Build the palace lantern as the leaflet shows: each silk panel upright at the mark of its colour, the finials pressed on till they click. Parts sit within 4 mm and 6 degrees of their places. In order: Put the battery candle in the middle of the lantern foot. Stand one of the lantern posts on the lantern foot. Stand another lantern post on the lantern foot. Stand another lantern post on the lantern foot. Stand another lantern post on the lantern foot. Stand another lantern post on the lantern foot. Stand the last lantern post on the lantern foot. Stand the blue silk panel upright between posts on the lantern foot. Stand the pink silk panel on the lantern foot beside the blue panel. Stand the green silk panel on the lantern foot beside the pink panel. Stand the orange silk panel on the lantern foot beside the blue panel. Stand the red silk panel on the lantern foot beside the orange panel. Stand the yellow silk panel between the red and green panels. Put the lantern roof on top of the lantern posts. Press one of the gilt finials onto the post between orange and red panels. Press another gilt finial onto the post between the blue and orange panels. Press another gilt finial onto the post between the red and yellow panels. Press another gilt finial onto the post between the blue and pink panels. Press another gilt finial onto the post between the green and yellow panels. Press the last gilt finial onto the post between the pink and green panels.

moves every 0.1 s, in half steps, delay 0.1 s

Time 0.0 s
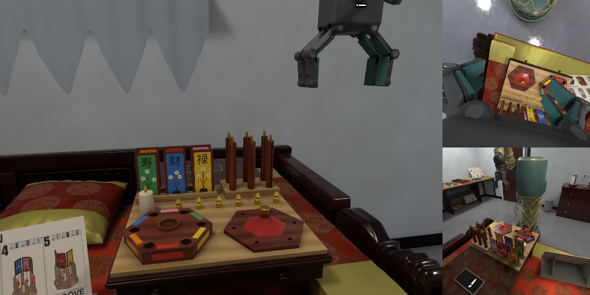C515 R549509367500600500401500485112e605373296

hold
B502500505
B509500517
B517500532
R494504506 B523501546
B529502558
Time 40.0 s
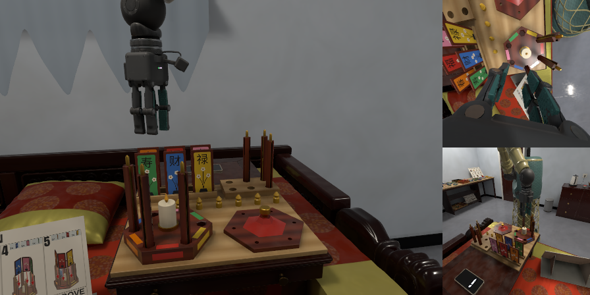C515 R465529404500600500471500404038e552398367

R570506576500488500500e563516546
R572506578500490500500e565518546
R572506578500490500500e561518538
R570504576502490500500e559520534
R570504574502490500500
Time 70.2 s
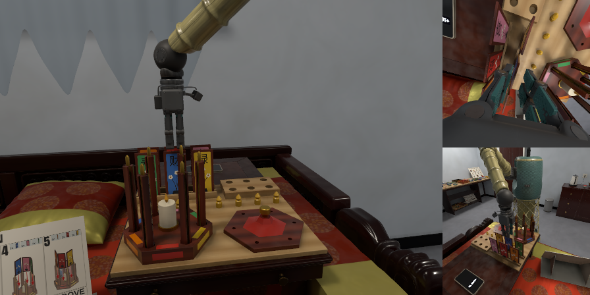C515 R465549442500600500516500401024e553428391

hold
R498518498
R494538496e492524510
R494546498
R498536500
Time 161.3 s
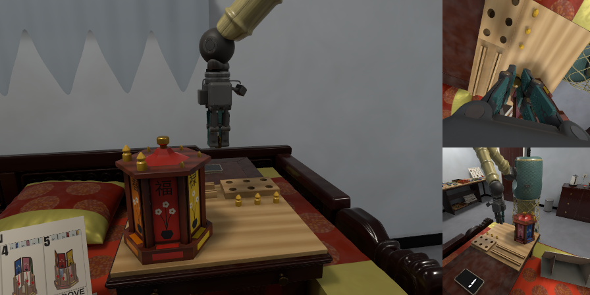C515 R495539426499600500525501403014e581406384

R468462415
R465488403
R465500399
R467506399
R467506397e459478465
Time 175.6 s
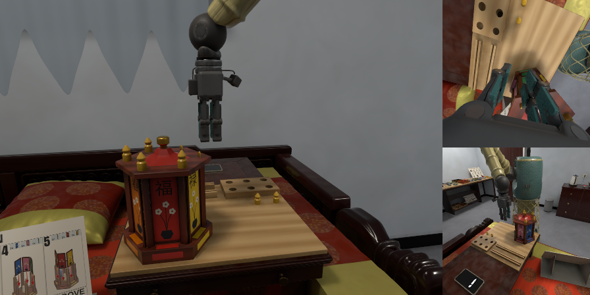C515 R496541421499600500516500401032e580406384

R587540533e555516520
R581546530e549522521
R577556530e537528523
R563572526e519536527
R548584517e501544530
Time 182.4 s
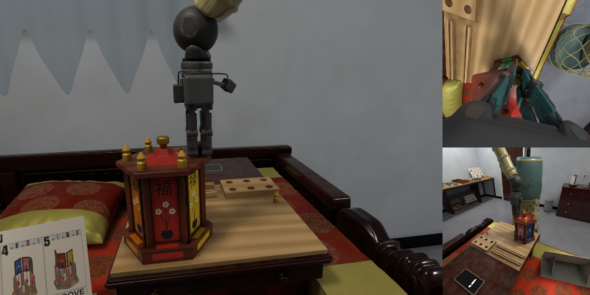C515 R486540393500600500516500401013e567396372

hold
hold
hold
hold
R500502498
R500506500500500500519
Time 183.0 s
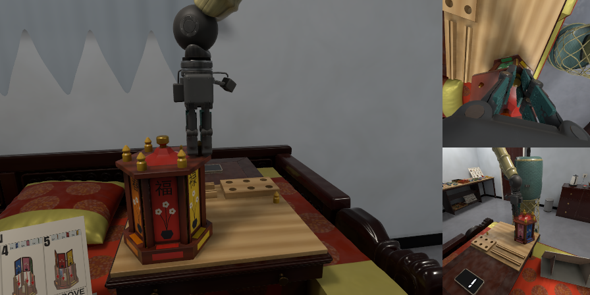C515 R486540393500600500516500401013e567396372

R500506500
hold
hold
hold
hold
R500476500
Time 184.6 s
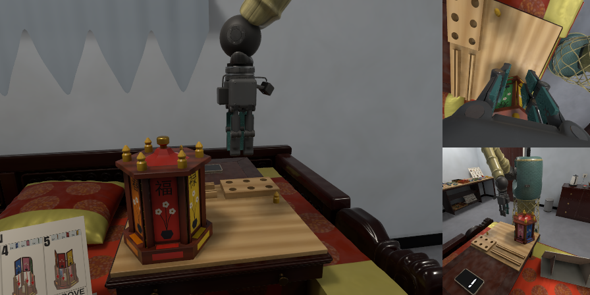C515 R512546406499600499516500401032e586399379

R556564554e517540537
R554564556e517542537
R554564556502500498500e517546537
R550564555
R552564556
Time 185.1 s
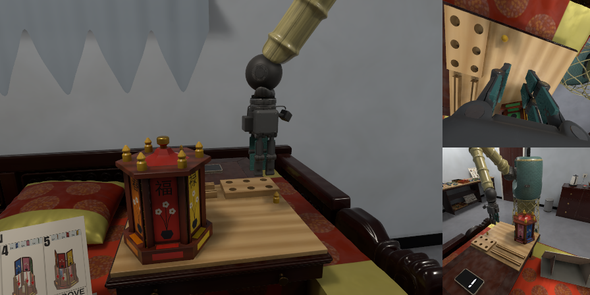C515 R526564422500600500517500401032e592412390

R550562555
R547556549
R535542537
R521528525
R510512510
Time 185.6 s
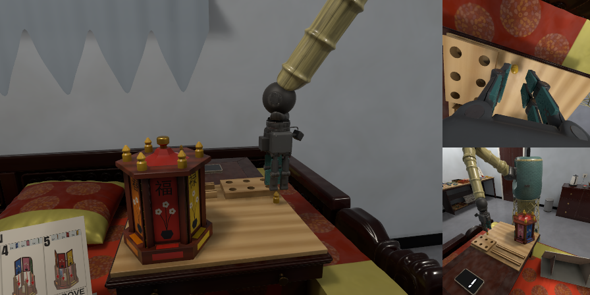C515 R537578434500600500517500401032e596423397

R502502502
hold
hold
hold
hold
hold
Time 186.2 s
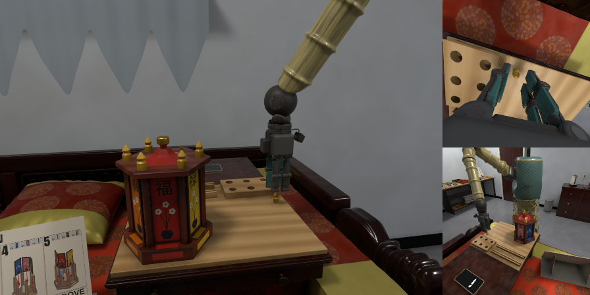C515 R537578435500600500516500401032e596423397

R500520498
R500540498e490528516
R498546500
R498536500
R500518498
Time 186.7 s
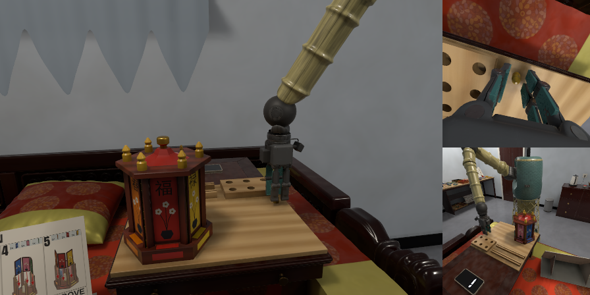C515 R537587435500600500517500401032e593429400

hold
R500498500
R500500500500500500476
hold
hold
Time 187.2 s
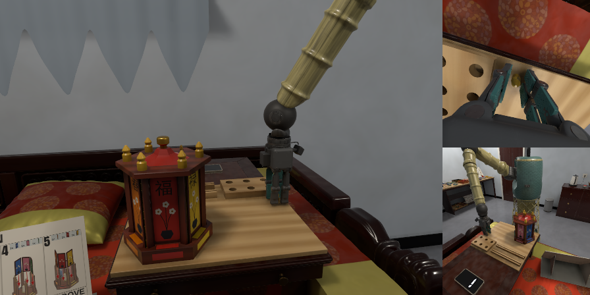C515 R537588435500600500517500401014e593430401

hold
hold
hold
R498476500
R492448496
R476424487
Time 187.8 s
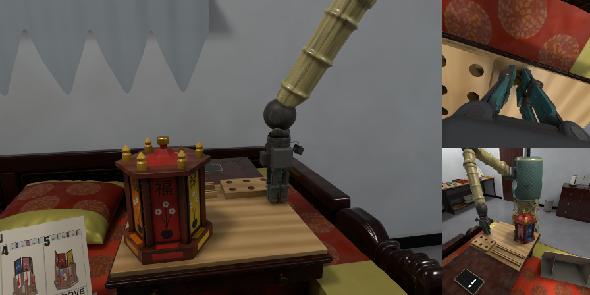C515 R537584435500600500516500401013e594426399

R457416481
R437418476
R425428470e477460475
R421436466
R419438466
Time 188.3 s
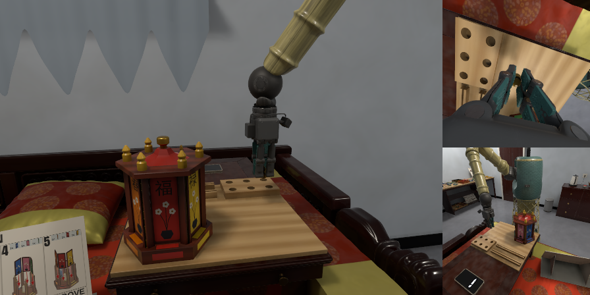C515 R522563428500600500516500401013e589413391

R417438466
R417438466
R417440466
R417440468e465480477
R419440468e467482477
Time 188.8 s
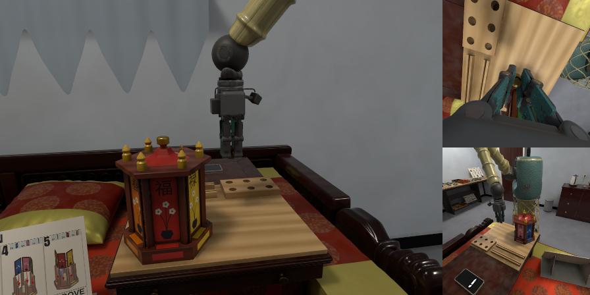C515 R499546418500600501517500401013e577405383

R419442466e463482477
R417444466
R421456466
R441484474
R464508485
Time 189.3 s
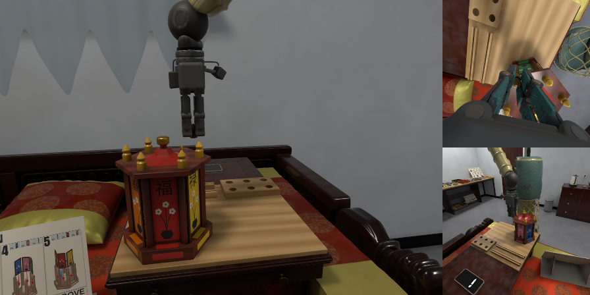C515 R478533409501600500516500401013e565401376

R484512496
hold
hold
hold
hold
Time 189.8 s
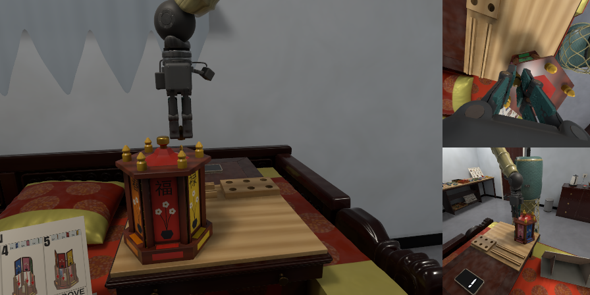C515 R475534408500600500516500401013e563402376

hold
hold
hold
R500514500
R500528500
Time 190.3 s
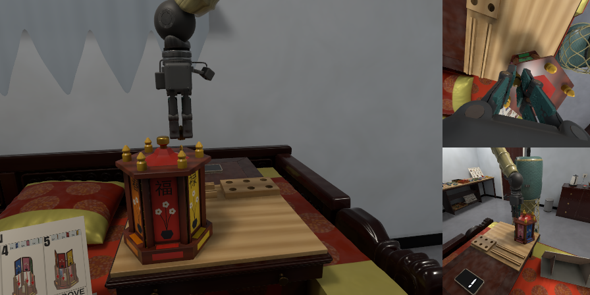C515 R475535408500600500516500401013e563403377

R500530500
R498524500
R500522498
R500520498
hold
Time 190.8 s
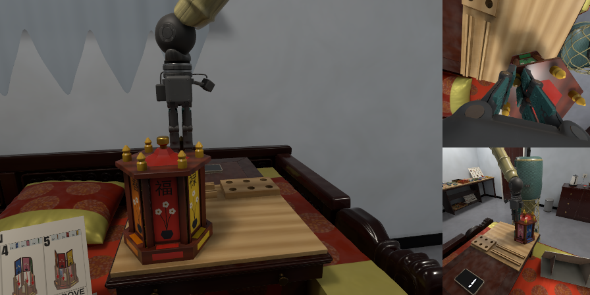C515 R475541408500600501516501401013e560405378

hold
R500504500
R502494500
R500492500
R500492498
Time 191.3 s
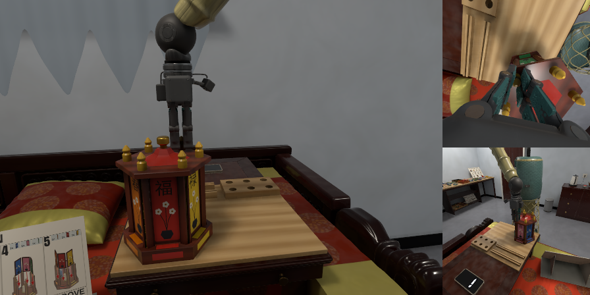C515 R475540408500600500516500401013e561405378

hold
hold
hold
hold
hold
R500502500
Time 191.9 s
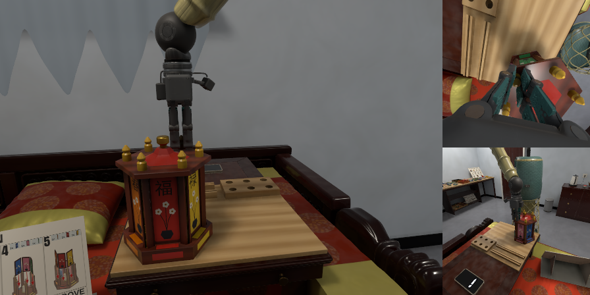C515 R475540408500600500516500401013e561404378

R500506500500500500519
hold
R500502498
hold
hold
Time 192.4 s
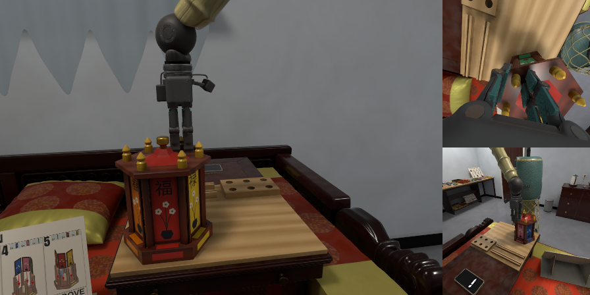C515 R475541408500600500516500401033e560405378

hold
R502474500e514492498
R502448498500500500538e526480491
R506424488e533464479
R511410476e541452467
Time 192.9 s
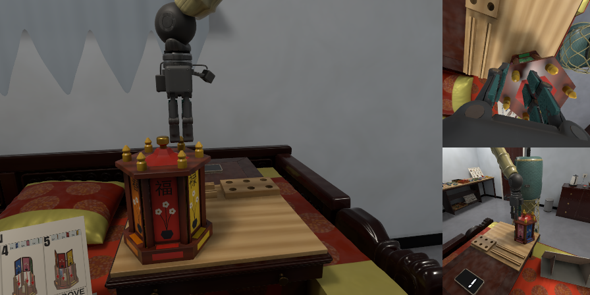C515 R476531407500600500516500401061e565400375

R517408462e545448461
R521418453e545450459
R519438461e535462467
R513460472e525476479
R504482488
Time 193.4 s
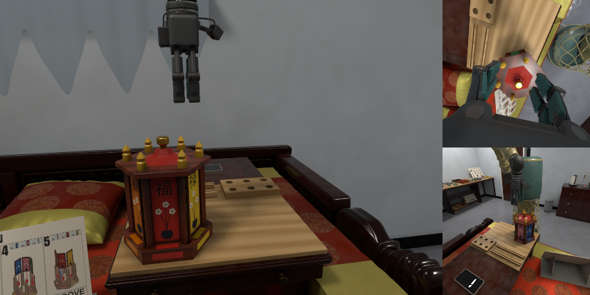C515 R480512397499600501516501401071e576389366

R502496496
hold
hold
hold
R498500500
hold
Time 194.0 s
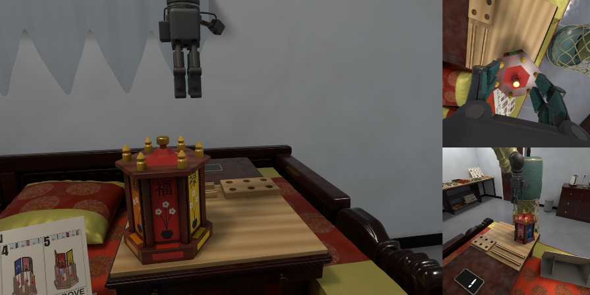C515 R481511397500600500516500401071e576388366

hold
hold
hold
hold
hold
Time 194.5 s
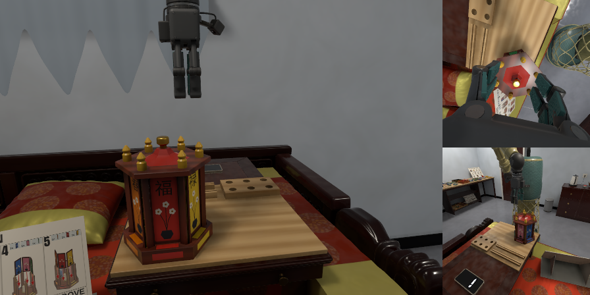C515 R481511397500600500516500401071e576388366

hold
hold
hold
hold
hold
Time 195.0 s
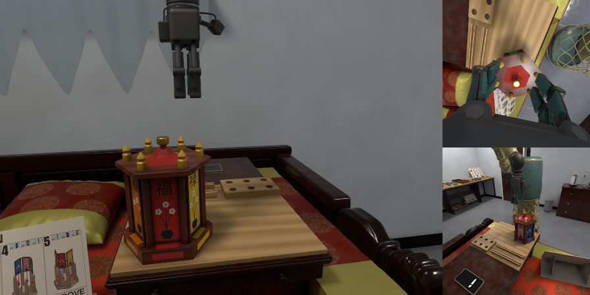C515 R481511397500600500516500401071e576388366

done
